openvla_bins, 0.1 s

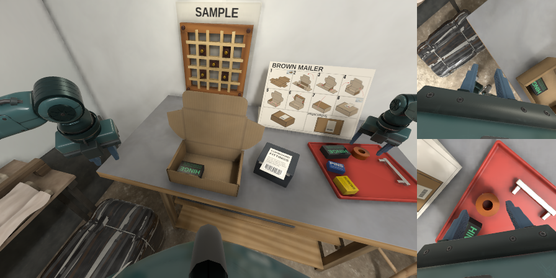R 608 29 626, 16 60 78, 71 48 -51, 75. L -281 52 449, -13 57 81, 89 -30 35, 34. Base. Head 0 42. Camera 1351, 0 -74 -67

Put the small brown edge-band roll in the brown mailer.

128 134 133 128 128 128 175 128 128 128 128 128 128 80 128 128 128 128 128
